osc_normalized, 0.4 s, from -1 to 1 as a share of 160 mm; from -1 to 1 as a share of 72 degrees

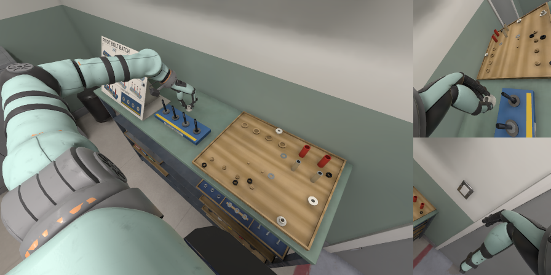R 405 -351 507, 0 0 -100, 100 0 0, 81, tips 13 -10 103, 18 89 104, 3 90 105. L 432 458 152, 0 0 -100, -76 65 0, 9, tips 13 -27 105, 21 -49 106, 5 -47 105. Base. Head 40 47. Camera 97 52 583, 46 44 -77, 64 -76 -6

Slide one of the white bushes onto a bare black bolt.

[0.000, 0.002, 0.000, 0.000, 0.000, 0.000, -1.00, 0.000, 0.000, 0.000, 0.000, 0.000, 0.000, 0.000, 0.000, 0.000, -0.010, 0.530, -0.025, -0.003, -0.003, -0.013, 1.00, 0.000, 0.000, 0.000, 0.000, 0.000, 0.000, 0.000, 0.000, 0.000, 0.000, 0.000, 0.000, 0.000, 0.000]
